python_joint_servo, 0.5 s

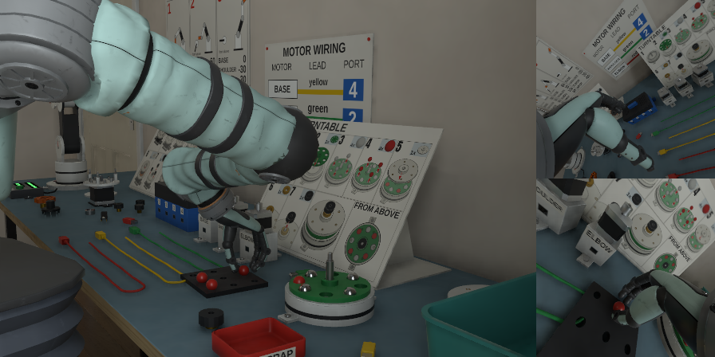R joints 72 26 -79 87 68 -109 144, 530 -52 25, 0 0 -100, 88 -48 0, 21, tips 13 23 105, 20 58 105, 5 56 105. L joints 79 90 -43 118 113 -99 81, 479 293 364, -1 0 -100, -100 0 1, 81, tips 13 10 103, 18 -89 104, 3 -90 105. Torso joints 240. Base. Camera -202 -724 339, 76 64 -16, 64 -76 0
right.servo_j([1.252, 0.461, -1.372, 1.526, 1.191, -1.905, 2.511])
right.gripper.move(0.021)
right.move_thumb(0.013, 0.023, 0.105)
right.move_index(0.020, 0.058, 0.105)
right.move_middle(0.005, 0.056, 0.105)
left.servo_j([1.387, 1.564, -0.756, 2.057, 1.976, -1.722, 1.409])
left.gripper.move(0.081)
left.move_thumb(0.013, 0.010, 0.103)
left.move_index(0.018, -0.089, 0.104)
left.move_middle(0.003, -0.090, 0.105)
torso.move(0.240)
base.move(0.000, 0.000, 0.000)

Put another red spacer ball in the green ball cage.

right.servo_j([1.246, 0.458, -1.375, 1.521, 1.179, -1.896, 2.509])
right.gripper.move(0.016)
right.move_index(0.020, 0.049, 0.105)
right.move_middle(0.005, 0.053, 0.105)
